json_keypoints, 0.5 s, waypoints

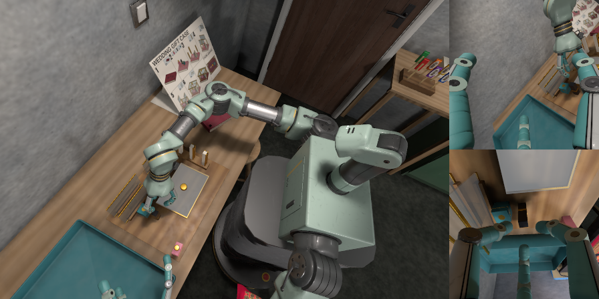R 515 114 129, 4 31 -95, -72 67 19, 40, tips 0 -28 146, 24 14 146, -24 14 146. L 458 338 321, 68 -73 -7, -73 -68 -10, 142, tips 0 82 147, 71 -41 147, -71 -41 147. Camera 332 302 928, 1 -50 -86, -96 -24 13
{"right": {"points": [509.7, 76.2, 243.0, 536.2, 93.6, 123.5, 493.2, 134.0, 134.9], "thumb": [0.0, -27.9, 146.4], "index": [24.3, 14.1, 146.0], "middle": [-24.3, 14.1, 146.0]}, "left": {"points": [376.5, 425.5, 329.8, 399.2, 283.4, 313.2, 517.6, 393.0, 329.4], "thumb": [0.0, 82.0, 146.6], "index": [71.1, -41.0, 146.5], "middle": [-71.1, -41.0, 146.5]}}

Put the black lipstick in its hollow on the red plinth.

{"right": {"points": [519.2, 110.5, 216.9, 547.0, 121.8, 96.8, 498.3, 157.0, 104.1], "thumb": [0.0, -28.1, 146.4], "index": [24.7, 14.2, 146.1], "middle": [-24.7, 14.2, 146.1]}, "left": {"points": [376.4, 425.5, 329.8, 399.1, 283.5, 313.1, 517.5, 393.0, 329.5]}}
